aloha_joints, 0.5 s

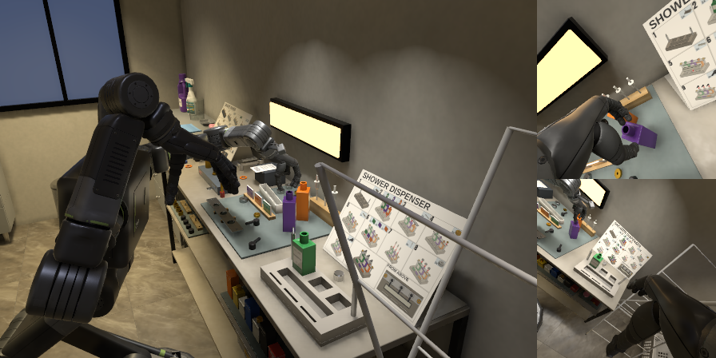R joints 132 74 -57 106 -67 111 -161, 323 -343 431, 0 0 -100, 89 45 0, 96, tips 15 -12 123, 21 106 124, 4 106 125, -13 107 122, -28 104 102. L joints 100 43 -75 107 57 -105 85, 549 217 198, 0 0 -100, -86 -52 0, 40, tips 15 -19 124, 24 -74 125, 6 -74 125, -10 -40 66, -21 -39 60. Torso joints 190. Base. Camera 415 -1051 736, 5 93 -37, 100 -6 -2
[1.746, 0.747, -1.305, 1.859, 0.995, -1.838, 1.487, 0.41, 0.015, -0.019, 0.124, 0.024, -0.074, 0.125, 0.006, -0.074, 0.125, -0.010, -0.040, 0.066, -0.021, -0.039, 0.060, 2.303, 1.286, -0.993, 1.846, -1.167, 1.944, -2.812, 1.00, 0.015, -0.012, 0.123, 0.021, 0.106, 0.124, 0.004, 0.106, 0.125, -0.013, 0.107, 0.122, -0.028, 0.104, 0.102, 0.190, 0.000, 0.000, 0.000]

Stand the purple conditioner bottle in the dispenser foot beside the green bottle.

[1.742, 0.773, -1.343, 1.795, 0.971, -1.863, 1.573, 0.42, 0.015, -0.020, 0.124, 0.024, -0.074, 0.125, 0.006, -0.074, 0.125, -0.010, -0.040, 0.066, -0.021, -0.039, 0.060, 2.304, 1.286, -0.993, 1.847, -1.166, 1.944, -2.812, 1.00, 0.015, -0.012, 0.123, 0.021, 0.106, 0.124, 0.004, 0.106, 0.125, -0.013, 0.107, 0.122, -0.028, 0.104, 0.102, 0.190, 0.000, 0.000, 0.000]
